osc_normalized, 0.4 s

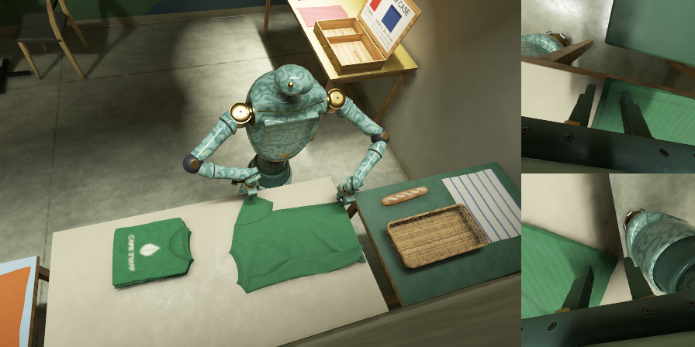R 288 -233 827, 0 -1 -100, -100 0 0, 43. L 444 252 821, 0 0 -100, 100 0 0, 36. Base. Camera 988 -478 2293, -48 20 -86, 26 96 8

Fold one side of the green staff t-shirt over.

[0.003, 0.000, -0.012, 0.000, 0.000, 0.000, 0.22, 0.004, 0.001, -0.011, 0.000, 0.000, 0.000, 0.35, 0.000, 0.000, 0.000]
